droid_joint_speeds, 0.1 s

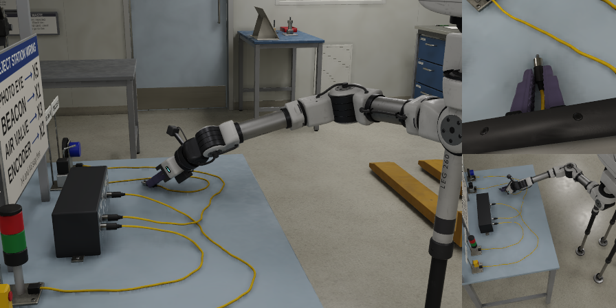R joints 89 88 -104 77 -137 41 66, 733 -599 18, 52 -61 -61, -76 -65 0, 13. Torso joints 580. Base. Camera 1118 792 549, -39 -87 -30, -91 41 0

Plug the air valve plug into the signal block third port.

[0.01, 0.02, 0.01, 0.01, 0.03, 0.01, -0.01, 1.00, 0.000, 0.000, 0.000, 0.00]
